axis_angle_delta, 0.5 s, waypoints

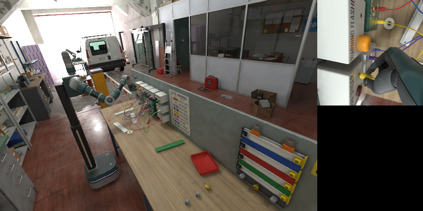R 667 -98 1166, 61 69 -40, -5 -47 -88, 1, tips 15 36 124, 16 58 125, 7 45 62, -11 43 56, -22 42 51. Base. Camera 80 -1814 1763, 40 80 -44, 86 -49 -11

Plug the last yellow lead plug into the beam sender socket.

position: 0.6 -0.3 0.0; rotation: -0.05 -0.76 -0.65 0.3; gripper: 0.0; thumb: 0.7 1.8 -0.6; index: 0.4 -2.0 -0.8; middle: 0.0 0.0 0.0; ring: 0.0 0.0 0.0; little: 0.0 0.0 0.0
base: 0.0 0.0 0.0
